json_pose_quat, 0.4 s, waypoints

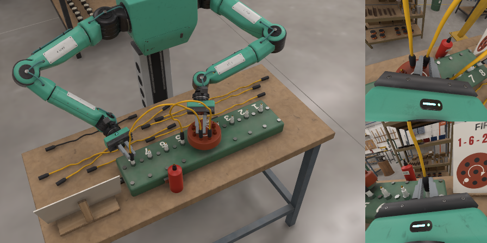R 559 -373 122, 98 17 -8, 17 -99 1, 15. L 625 -88 178, 76 -42 -50, -49 -87 -1, 16. Base. Camera 1542 -560 1320, -63 27 -72, 44 90 -5
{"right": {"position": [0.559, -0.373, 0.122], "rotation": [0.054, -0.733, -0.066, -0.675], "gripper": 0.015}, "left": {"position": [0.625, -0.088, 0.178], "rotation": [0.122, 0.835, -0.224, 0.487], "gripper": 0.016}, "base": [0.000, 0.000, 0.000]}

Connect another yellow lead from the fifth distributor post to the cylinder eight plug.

{"right": {"position": [0.560, -0.373, 0.124], "rotation": [0.055, -0.738, -0.069, -0.669], "gripper": 0.000}, "left": {"position": [0.625, -0.089, 0.179], "rotation": [0.122, 0.840, -0.226, 0.478], "gripper": 0.000}}
